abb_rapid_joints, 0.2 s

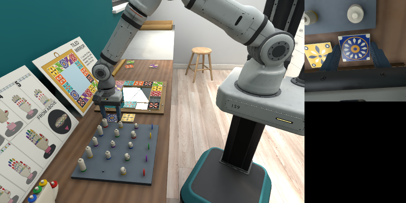R joints 56 55 89 0 36 -84, 391 -495 15, -1 0 -100, 47 -88 -1, 55. Torso joints 505. Base. Camera 822 42 502, -69 -50 -53, -57 82 -3
MoveAbsJ [56.2,54.7,89.2,-0.2,36.4,-84.0], vmax, fine, tool0;
g_MoveTo 54.9;
Set_torso [504.9];
Set_base [0.0,0.0,0.0];

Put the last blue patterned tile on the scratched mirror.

MoveAbsJ [56.2,53.1,89.6,-0.2,37.5,-82.0], vmax, fine, tool0;
g_MoveTo 47.0;
Set_base [0.2,0.0,0.0];
